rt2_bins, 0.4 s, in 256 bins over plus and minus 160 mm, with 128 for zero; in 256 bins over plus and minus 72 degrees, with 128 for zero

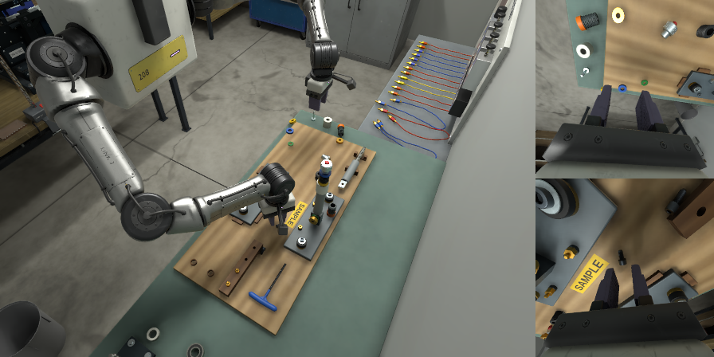R 500 -76 49, 0 0 -100, -64 -76 0, 23. L 432 327 184, 0 0 -100, -1 -100 0, 40. Base. Camera 754 -534 865, -33 54 -77, 86 51 -1

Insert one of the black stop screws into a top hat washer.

0 128 128 112 128 128 129 192 128 128 128 128 128 128 146 128 128 128
